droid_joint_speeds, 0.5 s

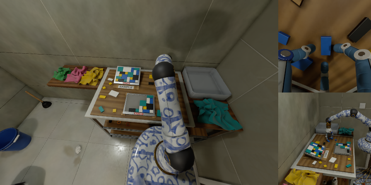R joints -23 50 -34 77 28 62 -23, 616 22 64, -1 -1 -100, 99 14 -1, 43, tips 0 -29 147, 26 14 147, -25 15 146. Torso joints 527. Base. Head 6 53. Camera 15 159 704, 60 6 -80, 11 -99 0

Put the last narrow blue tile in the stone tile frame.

[0.06, 0.06, 0.02, -0.07, 0.02, 0.00, -0.01, 0.70, 0.000, 0.000, 0.000, 0.000, 0.000, 0.000, 0.000, 0.000, 0.000, 0.000, 0.000, 0.000, 0.000, 0.00, 0.00]
